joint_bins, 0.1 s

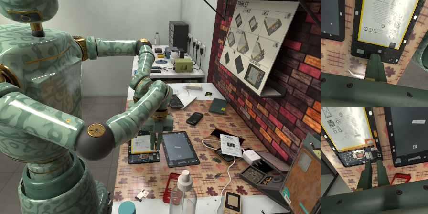R joints 84 10 -78 83 121 -138 18, 515 -48 57, -5 -20 -98, 97 23 -9, 12. L joints 102 30 -106 115 108 -90 38, 435 101 39, 1 1 -100, -97 -25 -1, 0. Torso joints 223. Base. Camera 606 -631 553, -11 87 -48, 99 13 1

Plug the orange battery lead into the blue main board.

126 127 128 126 125 129 126 28 126 127 127 126 125 129 127 0 128 128 128 128
